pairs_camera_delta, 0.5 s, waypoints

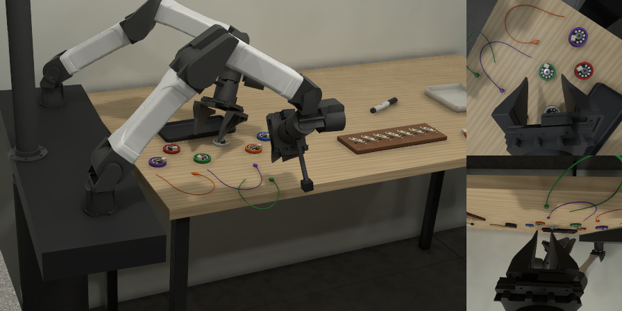R 108 8 1840, -27 21 94, -95 8 -30, 24. L -64 -56 1960, -24 97 0, -89 -22 39, 65. Camera 865, 5 -90 -43

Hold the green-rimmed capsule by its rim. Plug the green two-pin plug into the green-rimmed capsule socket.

R: position x=+4 y=+1 z=+8 rotation rx=+0.5 ry=-1.9 rz=-3.5 grip=+1 | L: position x=+0 y=+0 z=+0
